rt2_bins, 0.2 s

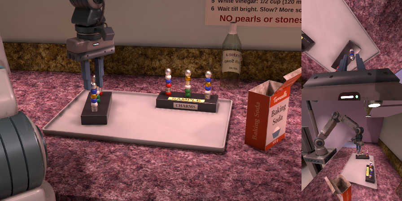R 563 6 110, -1 0 -100, -76 65 0, 25. Base. Camera -440 -298 494, 91 14 -39, 15 -99 -1

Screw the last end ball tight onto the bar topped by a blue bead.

0 127 128 128 129 127 211 198 128 128 128
